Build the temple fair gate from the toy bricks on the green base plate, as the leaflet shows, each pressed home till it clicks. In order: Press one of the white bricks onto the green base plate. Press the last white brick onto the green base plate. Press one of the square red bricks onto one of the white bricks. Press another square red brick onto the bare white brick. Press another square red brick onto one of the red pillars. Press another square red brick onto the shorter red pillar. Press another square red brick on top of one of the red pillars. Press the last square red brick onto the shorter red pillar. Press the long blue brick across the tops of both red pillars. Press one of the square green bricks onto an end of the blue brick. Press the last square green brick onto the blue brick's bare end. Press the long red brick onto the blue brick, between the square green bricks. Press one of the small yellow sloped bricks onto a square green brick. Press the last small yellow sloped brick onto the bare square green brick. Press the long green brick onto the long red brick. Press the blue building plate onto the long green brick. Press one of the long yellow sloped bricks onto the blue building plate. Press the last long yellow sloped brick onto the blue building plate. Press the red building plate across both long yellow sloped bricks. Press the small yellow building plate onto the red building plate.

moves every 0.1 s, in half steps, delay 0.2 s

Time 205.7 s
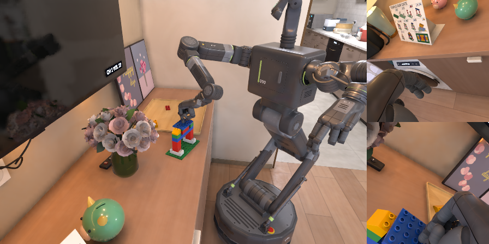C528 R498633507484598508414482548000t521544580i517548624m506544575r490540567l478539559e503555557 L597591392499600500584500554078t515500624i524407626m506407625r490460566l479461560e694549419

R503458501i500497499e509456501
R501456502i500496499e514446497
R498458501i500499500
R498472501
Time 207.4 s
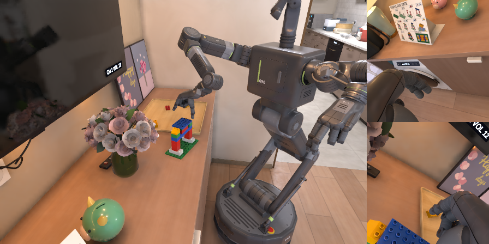C528 R498621508485598508414483547065t515492624i515601625m506544575r490540567l478539560e505544558 L597591392500600500584500554078t515500624i524407626m506407625r490460566l479461560e694548419

R500484519500502500500t500507501i499497500
R501468540500508500500t500514502i499491501
R500468570499518498500t500515500i499489500e505464553
R502480588499530496500t500508499i500495499e507464559
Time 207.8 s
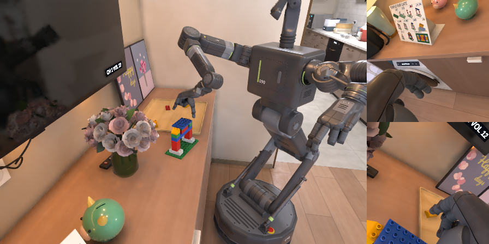C528 R498619510485598509414482548064t515492624i515599626m506544575r490540566l479539560e505544559 L597591392500600500584500554078t515500624i524407626m506407625r490460566l479461560e694548419

R501488599497536497500t500503499i500498497e505480566
R503492598497538497500t500501499i500501499e501494573
R502496601499538496500t500503500i500499500
R501500599499538498500t500507499i500494501m500500498r500501498l500501499
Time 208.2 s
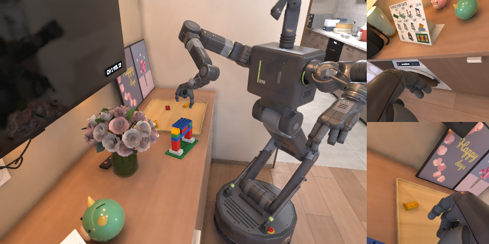C528 R499616527488599509426485565048t515504623i515590625m506544575r490540566l479539559e506538571 L597591392499600500584500554078t515500624i524407626m506407625r490460566l479461560e694548419

R501508599499538498500t500501501i500498500m500500499r500500499l500501500
R501514599497538497500t500504501i500495500m500500498r500500499l501500499
R503522598497538497500t501506501i501493500m500500497r500500497l501500497
R503526596497536499500
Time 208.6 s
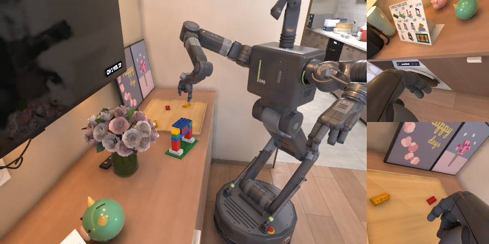C528 R500616547493599510445487583042t515508624i515586626m506544573r490540565l478539559e507540588 L597591392499600500584500554078t515500624i524407626m506407625r490460566l479461560e695548419

R501532592497536499500t500504500m500500497r500500497
R501534592497536499500t500501500i500499500m500500497r500500497l500500498
R501536592497538499500m500500497l501501498
R503536592497538499500i500501500m500500497r500500497l501501498
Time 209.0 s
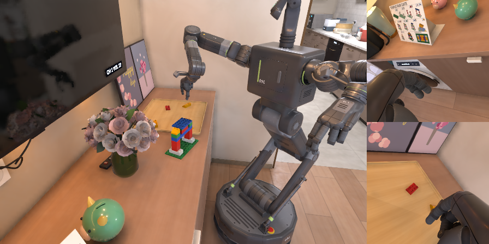C528 R501622566497600509468491594032t516514624i516579626m506544570r490540562l479539556e511547607 L597591392499600500584500554078t515500624i524407626m506407625r490460566l479461560e695548419

R503536590497538499500m501500497r500501497l500501498e548556581
R503536592497536499500i500500499m501500497l500500498e554570581
R501536592498536501500i500499500m500500497r499501498l500500498e562568578
R501534592498538501500m500501498l500501498e566552566
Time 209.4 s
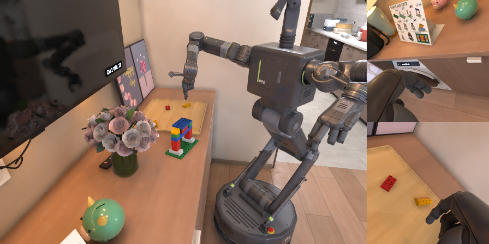C528 R501630585500600507494493600033t516514624i516580626m506544566r491541558l479541553e519557624 L597591392500600500584500554078t515500624i524407626m506407625r490460566l479461560e695548419

R503538590498538501500i500501500r500501499
R503534590498536501500i500501500m500501499r500501499e565534548
R503534590498536501500r500501499e560518541 Le501496502
R503534590496536501500r500501499
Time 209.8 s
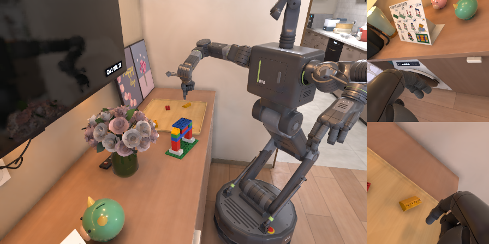C528 R502637604501600505520495598033t516514624i516580625m507545563r490542557l478541551e532569638 L597591393499600500584500554078t515500624i524407626m506407625r490460566l479461560e694548419

R505538595499538503500
R502538594497540503500e545498527
R501542584497538503500
R501548578499536503500
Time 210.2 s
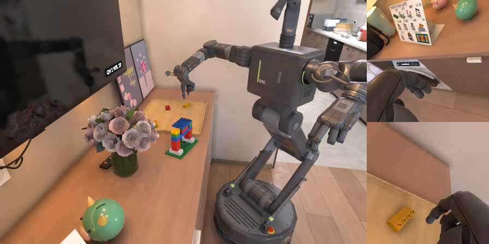C528 R503644622501600502544498590034t516514624i516580626m506545563r490543556l478542551e544572646 L597591393499600500584500554078t515500624i524407626m506407625r490460566l479461560e694548419

R502554556499528503500
R501554535500520500500
R499534515500510500500
R499512503
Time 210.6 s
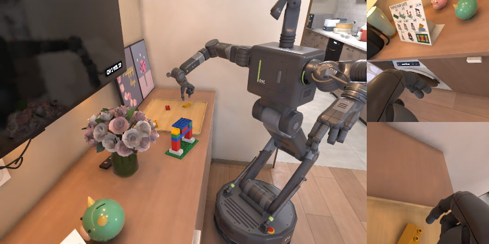C528 R504655637500600500564500577034t516514624i516580626m506545563r490543556l478542551e548571648 L597591393499600500584500554078t515500624i524407626m506407625r490460566l479461560e694548419

hold
hold
hold
hold
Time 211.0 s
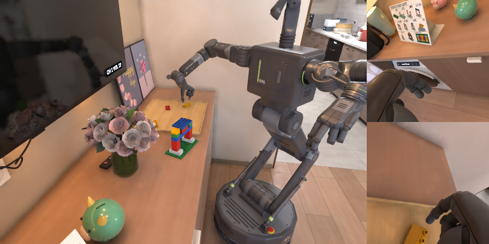C528 R504658638500600500566500575034t516514624i516580626m506545563r490543556l478542551e546571647 L597591393500600500584500554078t515500624i524407626m506407625r490460566l479461560e694548419

hold
R498498494
hold
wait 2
R501512496
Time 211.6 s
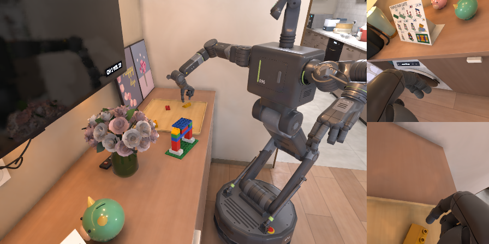C528 R504658637500600500566500575034t516514624i516580626m506545563r490543556l478542551e546571647 L597591393500600500584500554078t515500624i524407626m506407625r490460566l479461560e694548419

R503526495
R503532497
R501532497
R499526498
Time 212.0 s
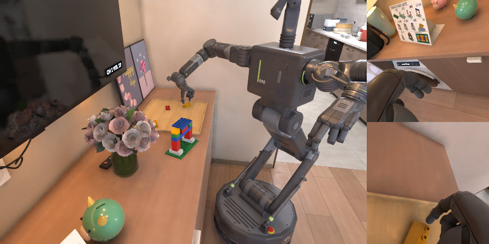C528 R504661637500600500566500575034t516514624i516580626m506545563r490543556l478542551e545571646 L597591393500600500584500554078t515500624i524407626m506407625r490460566l479461560e694548419

R499522498t500506500i500494500m500500501r499500501l500500501
R500524500t500503500i500494500m500499503r500500502l500499502
R500526500t500497500i500500501m500499504r500499503l501499503
R500528500m500499504r500499504l501499503
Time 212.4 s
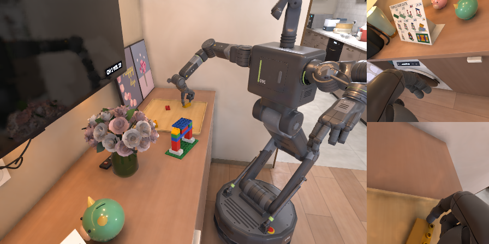C528 R504664637500600501566500575034t516514624i515582625m506545563r490542556l478542551e542571645 L597591392499600500584500554078t515500624i524407626m506407625r490460566l479461560e694548419

R500528500i500499500m500500504l501499503
Rt500504500m500500503r500499503
Rt500505501i501495500
Rt500506500i501494500
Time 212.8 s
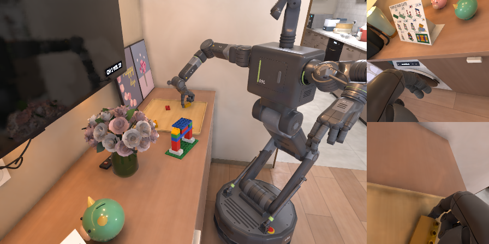C528 R504668637500600500566499575040t516509624i515586625m506544569r490541561l479540555e540571644 L596591393500600500584500554078t515500624i524407626m506407625r490460566l479461560e694548419

Rt500507500i501492500r500500499
R498502501t500509500i501491500m500500499
Rt500509500i501490500
Rt501511499i501489499l500500499
R500498500t501512499i501488499m500500499r500501499
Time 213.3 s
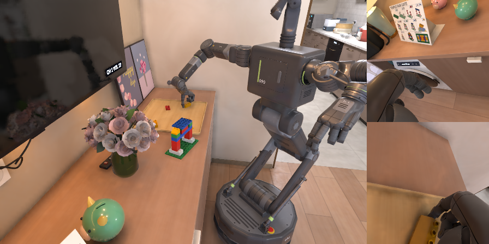C528 R504668637500600500566500575039t516510624i515585625m506544569r490541561l479540556e540571644 L597591392499600500584500554078t515500624i524407626m506407625r490460566l479461560e694548419

R500492500t501513499i501487499l500501499
R499474498t501514499i501486500m500500499
R497448492t501515498i501485499r500500499
R496428476500498500500t501517498i501484499m500500499
R495416453500496500500t501518498i501483498l500500499
